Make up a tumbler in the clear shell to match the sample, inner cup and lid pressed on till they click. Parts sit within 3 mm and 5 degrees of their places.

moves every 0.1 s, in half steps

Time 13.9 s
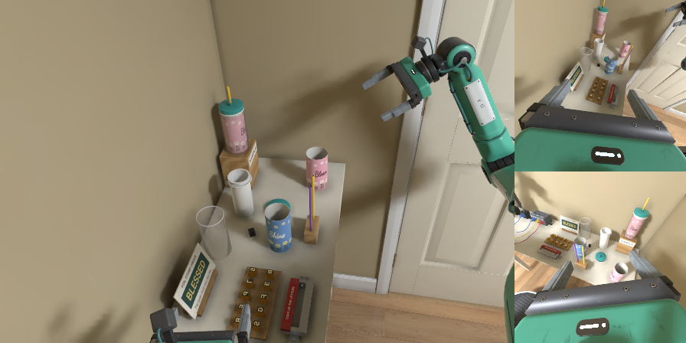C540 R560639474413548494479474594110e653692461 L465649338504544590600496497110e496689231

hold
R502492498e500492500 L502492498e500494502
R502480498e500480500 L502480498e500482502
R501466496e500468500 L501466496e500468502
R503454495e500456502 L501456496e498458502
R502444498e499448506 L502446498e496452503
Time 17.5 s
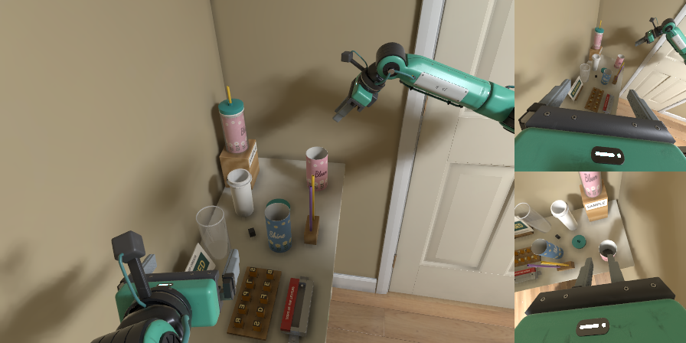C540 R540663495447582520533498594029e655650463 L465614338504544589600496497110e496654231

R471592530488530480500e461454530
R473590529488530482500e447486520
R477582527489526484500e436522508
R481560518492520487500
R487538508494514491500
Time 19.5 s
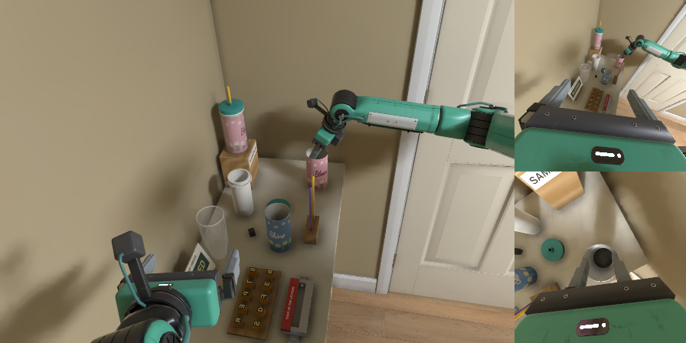C540 R526702505466592522555500584044e634659464 L465614338504544590600496497110e496654231

R502500498
L502498498
R502500498
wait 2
R502480498
R502456498
R497436494
R494432489
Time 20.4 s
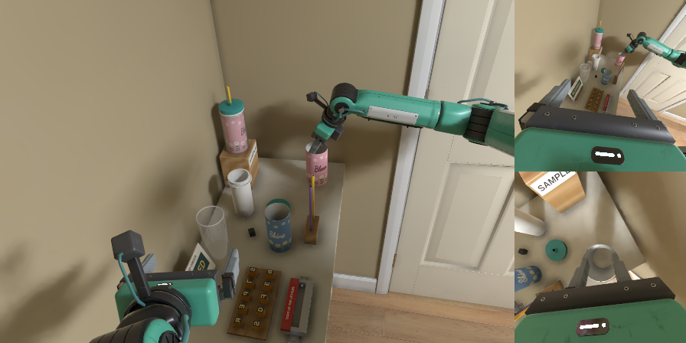C540 R526695505467592522555500584044e633656465 L465614338504544589600496497110e496654231

R481438477500498500500
R467446467500496500500e459506500
R452448452500494500500e442514495
R440446440500494500500
R434444433500494500500
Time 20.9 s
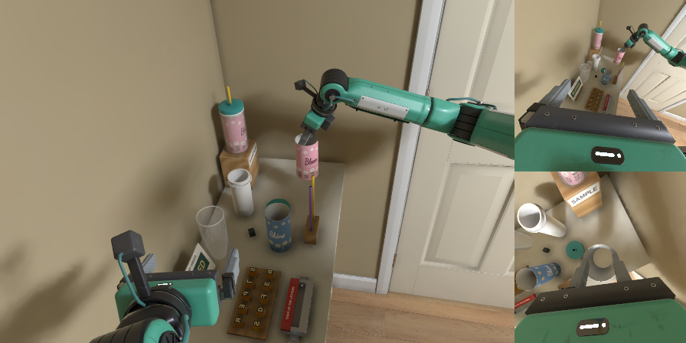C540 R516680495466592520552500586044e622656465 L465614338504544589600496497110e496653231

R432440431500494500500
R430440432500492502500
R430442430500492502500
R429448428500492500500
R427454428500494500500
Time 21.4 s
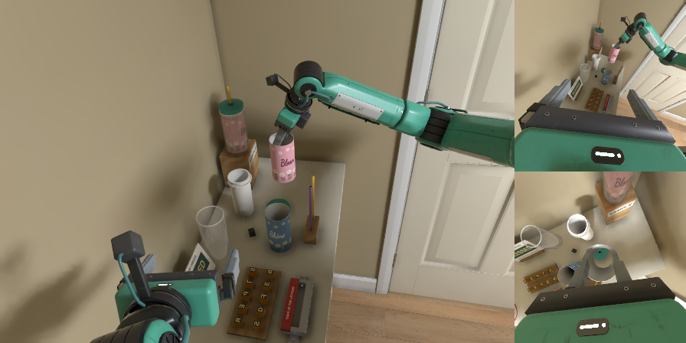C540 R497665477465592518546500589044e600656462 L465614338504544589600496497110e496653231

R423464425500494500500e404498467
R420472423500492500500e405498461
R420482421500492500500e411496458
R420488421500492502500
R422494419500492502500
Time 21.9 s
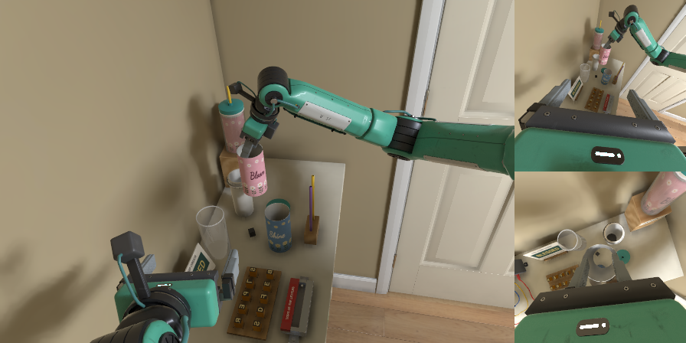C540 R475659457464592516540500592044e577654453 L465614338504544590600496497110e496653231

R422496421500492500500e428474463
R423498425500494500500e432468464
R431498434500494502500
R447498447
R467498464
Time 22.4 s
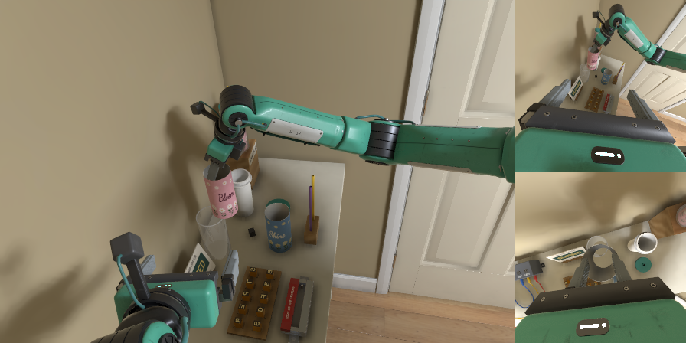C540 R455659438463592514534499594044e560648443 L465614338504544590600496497110e496654231

R486498482498498500500
hold
hold
R502498502
hold
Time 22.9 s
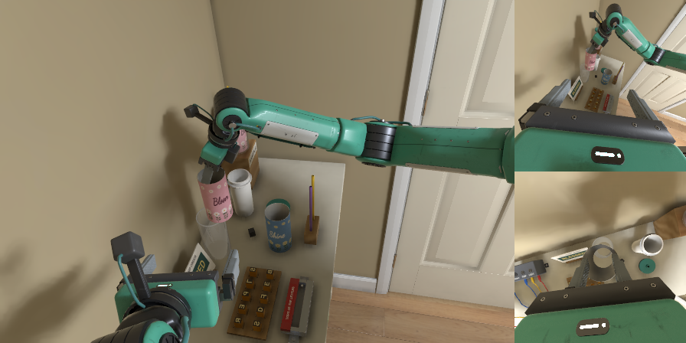C540 R453659436463592513533500594044e558648441 L465614338504544590600496497110e496654231

hold
hold
R498502502503500506500
R493506505504500511500
R489510506505500517500
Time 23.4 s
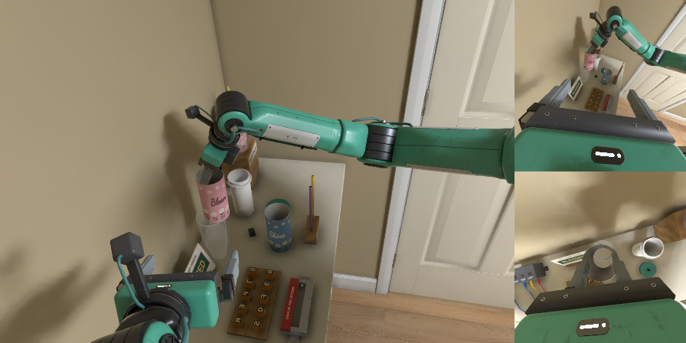C540 R452660437458589515533500594044e559649442 L465614338504544590600496497110e496654231

R485510509508500519500
R487508507507500517500
R491508504504500511500
R498510502501500506500
R502512502
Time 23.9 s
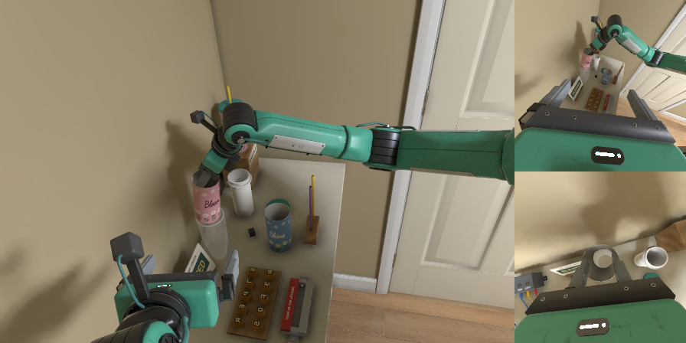C540 R449663438448584518533500594044e563653443 L465614338504544590600496497110e496654231

R508508499
R511502496
R513498495
R511498496
R498502500496500491500
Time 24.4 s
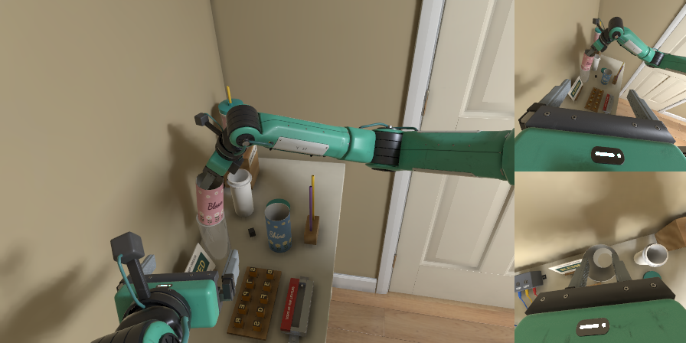C540 R451665438449584518533500594044e564654444 L465614338504544590600496497110e496654231

R483506505495500483500
R473506507494500479500
R475508509492500479500
R485504505495500487500
hold
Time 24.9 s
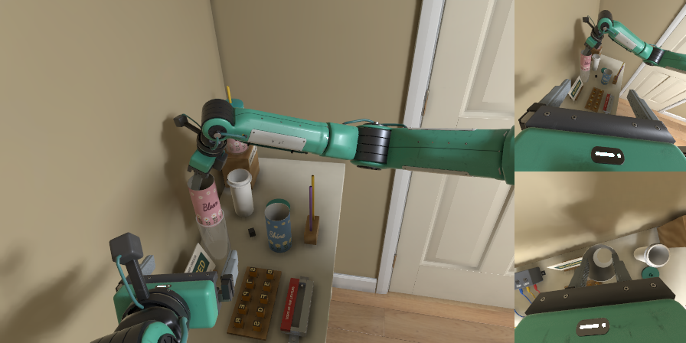C540 R445667439463592513533500594044e554647438 L465614338504544590600496497110e496654231

hold
hold
hold
hold
R504496499
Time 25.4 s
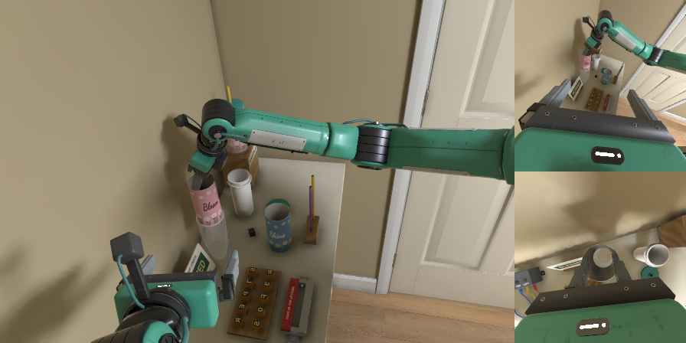C540 R445667439463592514533500594044e554647438 L465614338504544590600496497110e496654231

hold
R504496499
hold
hold
R502486498
R504474497
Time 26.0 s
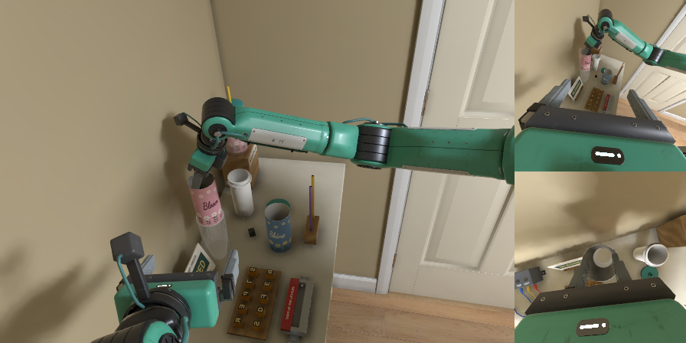C540 R445665439463592514533500594044e554646438 L465614338504544590600496497110e496654231

R507470497
R514472497
R521476494
R527480491e505506503
R529484491
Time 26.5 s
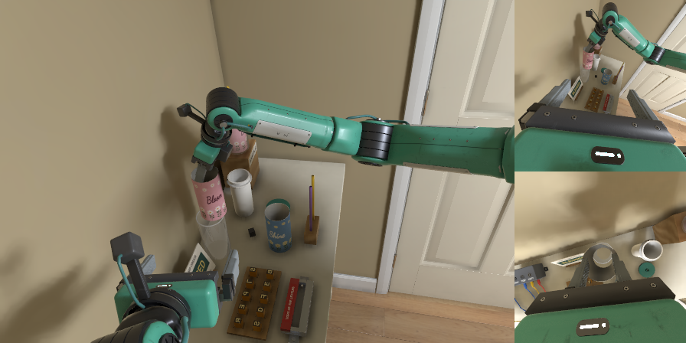C540 R450659438463592514533500594044e555645440 L465614338504544590600496497110e496654231

R525486491
R515492495
hold
R502498500
hold
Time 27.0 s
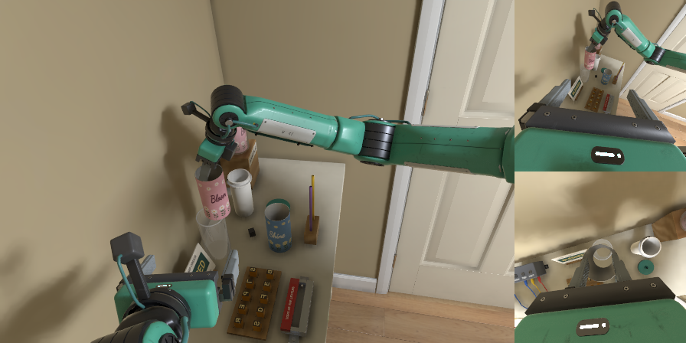C540 R452657437463592514533500594044e557646441 L465614338504544590600496497110e496654231

hold
hold
R500502500501500504500
R496506501504500509500
R494510503505500515500
R493512503506500519500
